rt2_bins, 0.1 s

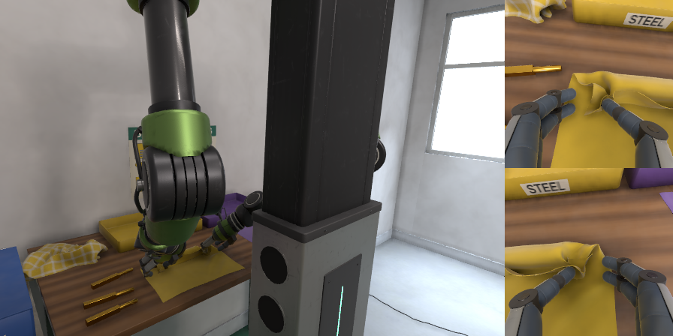R 350 -79 867, 64 0 -77, 0 -100 0, 37, tips 0 -27 145, 12 26 147, -12 26 147. L 349 117 866, 64 0 -77, 0 -100 0, 35, tips 0 27 145, 12 -26 146, -12 -26 147. Base. Camera -428 457 1344, 73 -66 -21, -66 -75 4

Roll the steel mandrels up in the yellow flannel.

0 127 127 128 128 128 128 181 128 128 128 128 128 128 128 128 128 127 129 128 128 128 128 183 128 128 128 128 128 128 128 128 128 128 128 128
